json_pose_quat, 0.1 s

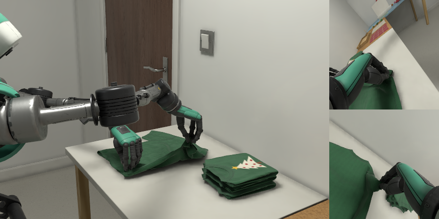R 704 -127 98, 8 -9 -99, 99 -13 9, 0, tips 15 40 124, 21 51 126, 4 49 125, -13 47 122, -27 49 109. L 473 -96 36, 2 -21 -98, -11 97 -21, 0, tips 15 -40 125, 22 -49 125, 5 -49 126, -13 -47 122, -28 -49 109. Base. Camera -24 -1119 593, 51 81 -30, 85 -53 1
{"right": {"position": [0.704, -0.127, 0.098], "rotation": [0.061, 0.751, 0.657, 0.001], "gripper": 0.000, "thumb": [0.015, 0.040, 0.124], "index": [0.021, 0.051, 0.126], "middle": [0.004, 0.049, 0.125], "ring": [-0.013, 0.047, 0.122], "little": [-0.027, 0.049, 0.109]}, "left": {"position": [0.473, -0.096, 0.036], "rotation": [0.002, -0.054, 0.993, -0.106], "gripper": 0.000, "thumb": [0.015, -0.040, 0.125], "index": [0.022, -0.049, 0.125], "middle": [0.005, -0.049, 0.126], "ring": [-0.013, -0.047, 0.122], "little": [-0.028, -0.049, 0.109]}, "base": [0.000, 0.000, 0.000]}

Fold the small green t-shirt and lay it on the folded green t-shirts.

{"right": {"position": [0.706, -0.115, 0.100], "rotation": [0.074, 0.736, 0.673, 0.002], "thumb": [0.020, 0.073, 0.106], "index": [0.019, 0.030, 0.116], "middle": [0.005, 0.040, 0.119], "little": [-0.028, 0.049, 0.109]}, "left": {"position": [0.474, -0.092, 0.039], "rotation": [0.001, -0.049, 0.990, -0.134], "thumb": [0.020, -0.076, 0.106], "index": [0.019, -0.029, 0.116], "middle": [0.005, -0.037, 0.119], "ring": [-0.012, -0.048, 0.122]}}
